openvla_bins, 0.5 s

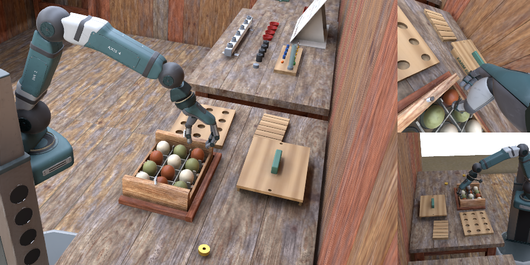R 1 27 1381, -16 87 47, 99 16 3, 41, tips 15 19 125, 22 75 126, 4 75 126. Base. Camera 858, 6 -84 -54

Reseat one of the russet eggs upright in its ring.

128 136 133 128 127 128 110 128 128 128 128 128 128 128 128 128 128 128 128
